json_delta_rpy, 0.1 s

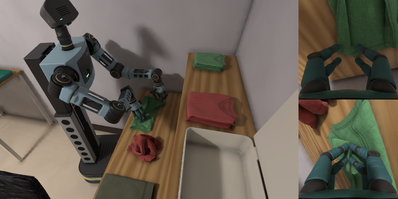R 413 -77 32, 41 -42 -81, -58 57 -58, 0, tips 17 -5 132, 19 9 132, -19 7 132, -19 -8 133. L 556 110 45, 12 -4 -99, -73 68 -11, 34, tips 19 25 131, 19 -25 131, -19 -25 131, -19 25 131. Base. Camera 494 -855 921, -2 74 -67, 100 -1 -5

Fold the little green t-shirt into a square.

{"left": {"position": {"x": 0.8, "y": -0.4, "z": -1.6}, "rotation": {"roll": 0.5, "pitch": 1.2, "yaw": -0.6}, "grip": 0.31}}
